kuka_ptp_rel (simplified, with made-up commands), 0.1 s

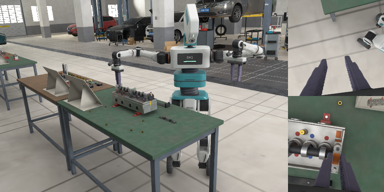R joints 82 130 -80 105 96 -93 15, 133 -630 178, 0 1 -100, -64 -77 -1, 17. L joints 119 75 -94 120 109 -107 3, 345 338 271, 1 0 -100, -70 -71 -1, 44. Torso joints 387. Base. Camera 2275 23 763, -93 -19 -30, -18 98 -5

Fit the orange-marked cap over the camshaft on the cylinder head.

R: PTP_REL {A1 0.03, A2 0.01, A3 -0.35, A4 0.05, A5 -0.10, A6 0.31, A7 0.00}
R: GRIP(0.0)
